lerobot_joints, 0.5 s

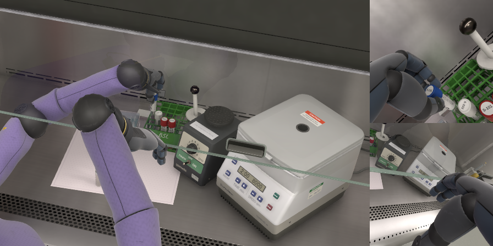R joints 166 4 -73 70 -84 111 -110, 523 11 331, 0 0 -100, 100 0 0, 83, tips 17 -11 104, 26 92 107, 7 92 107. L joints 129 40 -72 68 44 -94 56, 794 410 146, 15 13 -98, -75 -63 -20, 13, tips 17 -24 105, 26 -53 107, 7 -53 107. Torso joints 23. Camera 82 -784 1180, 44 64 -63, 85 -53 6
{"right_j1.pos": 166.4, "right_j2.pos": 3.8, "right_j3.pos": -72.5, "right_j4.pos": 70.4, "right_j5.pos": -83.8, "right_j6.pos": 111.2, "right_j7.pos": -110.4, "right_grip.pos": 100, "right_thumb_x.pos": 16.7, "right_thumb_y.pos": -10.8, "right_thumb_z.pos": 104.2, "right_index_x.pos": 26.3, "right_index_y.pos": 91.7, "right_index_z.pos": 106.6, "right_middle_x.pos": 7.2, "right_middle_y.pos": 91.7, "right_middle_z.pos": 106.6, "left_j1.pos": 128.8, "left_j2.pos": 40.4, "left_j3.pos": -71.9, "left_j4.pos": 68.1, "left_j5.pos": 44.2, "left_j6.pos": -93.5, "left_j7.pos": 56.0, "left_grip.pos": 16, "left_thumb_x.pos": 17.0, "left_thumb_y.pos": -23.8, "left_thumb_z.pos": 105.4, "left_index_x.pos": 26.3, "left_index_y.pos": -52.7, "left_index_z.pos": 106.7, "left_middle_x.pos": 7.2, "left_middle_y.pos": -52.8, "left_middle_z.pos": 106.7, "t1.pos": 23.3}

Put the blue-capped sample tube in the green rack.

{"right_j1.pos": 166.4, "right_j2.pos": 3.8, "right_j3.pos": -72.6, "right_j4.pos": 70.4, "right_j5.pos": -83.8, "right_j6.pos": 111.2, "right_j7.pos": -110.4, "right_grip.pos": 100, "right_thumb_x.pos": 16.7, "right_thumb_y.pos": -10.8, "right_thumb_z.pos": 104.2, "right_index_x.pos": 26.3, "right_index_y.pos": 91.7, "right_index_z.pos": 106.6, "right_middle_x.pos": 7.2, "right_middle_y.pos": 91.7, "right_middle_z.pos": 106.6, "left_j1.pos": 127.1, "left_j2.pos": 41.4, "left_j3.pos": -71.8, "left_j4.pos": 70.0, "left_j5.pos": 43.8, "left_j6.pos": -93.1, "left_j7.pos": 57.2, "left_grip.pos": 0, "left_thumb_x.pos": 17.6, "left_thumb_y.pos": -34.1, "left_thumb_z.pos": 102.7, "left_index_x.pos": 26.3, "left_index_y.pos": -46.1, "left_index_z.pos": 104.5, "left_middle_x.pos": 7.2, "left_middle_y.pos": -49.8, "left_middle_z.pos": 105.4, "t1.pos": 23.3}
